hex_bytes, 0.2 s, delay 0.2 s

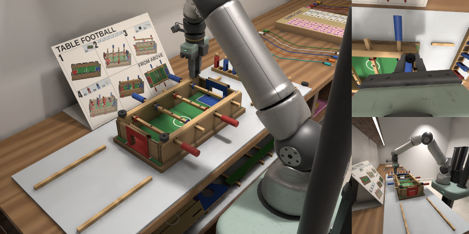R 44 600 1152, -1 100 0, 59 0 81, 26. Base. Camera 715, -2 57 82, 100 4 0

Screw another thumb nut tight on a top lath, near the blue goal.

800800800801800818A1B800800800
